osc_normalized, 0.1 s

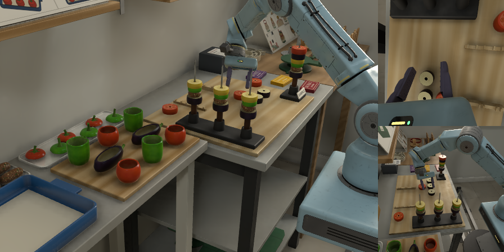R 557 -174 109, -15 59 -80, 97 24 0, 53. Camera -20 1098 636, 45 -78 -45, -86 -51 2

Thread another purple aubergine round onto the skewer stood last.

[-0.039, -0.076, -0.053, 0.008, 0.004, 0.049, -0.47]
